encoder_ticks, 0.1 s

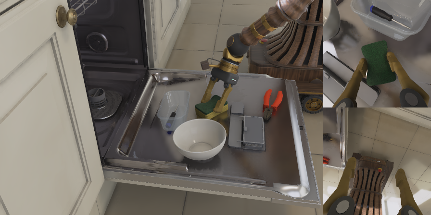R joints 107 7 63 93 106 66 -102, 430 9 328, 0 0 -100, 0 -100 0, 100. L joints 35 61 97 79 23 46 101, 399 523 27, 33 39 -86, 68 -73 -7, 50. Torso joints 20. Camera 337 1472 687, 20 -79 -58, -98 -20 -5
3265,2131,2768,3106,3257,2793,891,100,2448,2740,3150,2949,2308,2567,3194,50,20

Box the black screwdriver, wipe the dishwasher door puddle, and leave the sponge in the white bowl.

3265,2131,2768,3106,3257,2794,891,100,2471,2748,3127,2840,2378,2448,3094,49,20
